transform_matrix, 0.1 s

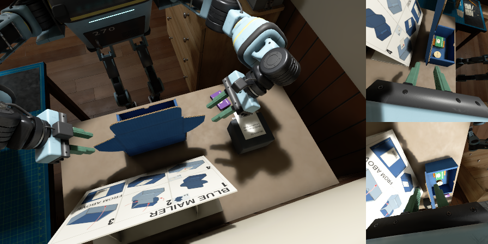R 635 -184 213, 5 45 -89, -99 10 0, 35. L 676 173 194, -8 -68 -73, -99 11 0, 35. Base. Camera 888 -15 735, -37 15 -92, 39 92 0
right matrix: -0.088 -0.995 0.050 0.635 -0.889 0.101 0.448 -0.184 -0.450 -0.005 -0.893 0.213; gripper: 0.035
left matrix: -0.079 -0.994 -0.077 0.676 -0.726 0.111 -0.678 0.173 0.683 0.002 -0.731 0.194; gripper: 0.035
base: 0.000 0.000 0.000

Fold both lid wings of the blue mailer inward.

right matrix: -0.086 -0.995 0.051 0.635 -0.890 0.100 0.446 -0.185 -0.448 -0.007 -0.894 0.213
left matrix: -0.076 -0.994 -0.075 0.676 -0.726 0.107 -0.679 0.173 0.683 0.003 -0.730 0.194
